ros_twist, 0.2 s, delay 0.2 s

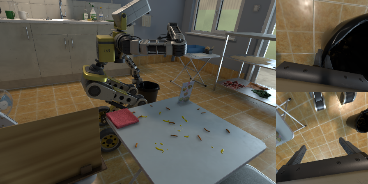R 377 -144 743, 0 0 -100, 0 100 0, 110. L 328 372 272, 12 0 -99, 99 -1 12, 6. Base. Camera -240 -1233 1012, 31 86 -41, 95 -32 4

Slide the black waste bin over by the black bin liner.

right_twist: {linear: {x: 0.000, y: 0.000, z: 0.000}, angular: {x: 0.00, y: 0.00, z: 0.00}}
right_gripper: {position: 0.110}
left_twist: {linear: {x: 0.000, y: 0.000, z: 0.000}, angular: {x: 0.00, y: 0.00, z: 0.00}}
left_gripper: {position: 0.000}
cmd_vel: {linear: {x: 0.032, y: -0.005}, angular: {z: -0.06}}
